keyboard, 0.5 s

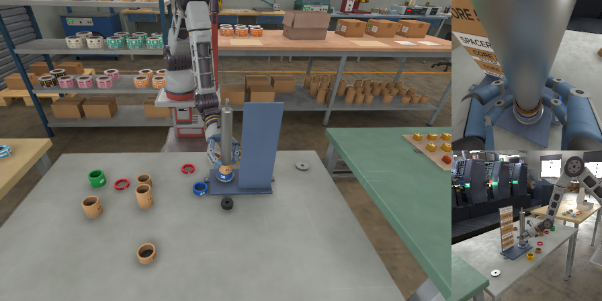R 15 549 714, 32 58 -75, -92 0 -40, 47, tips 18 -32 147, 18 31 146, -18 31 147, -18 -29 146. Base. Camera 1368, 1 57 82, 100 -2 0

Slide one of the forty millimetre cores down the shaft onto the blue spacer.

> f1 z19 thumb 0 -5 0 index 0 5 0 middle 0 14 2 ring 0 -14 2
